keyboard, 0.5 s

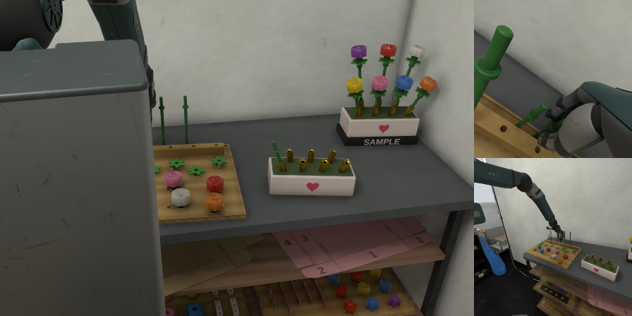R -229 605 1126, 0 100 0, 0 0 100, 8, tips 16 35 124, 24 57 126, 7 59 125. Base. Camera 669, 1 51 86, 100 -2 0

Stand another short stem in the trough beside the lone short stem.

> x8 thumb 0 4 -1 index -1 -4 0 middle -1 -4 -1
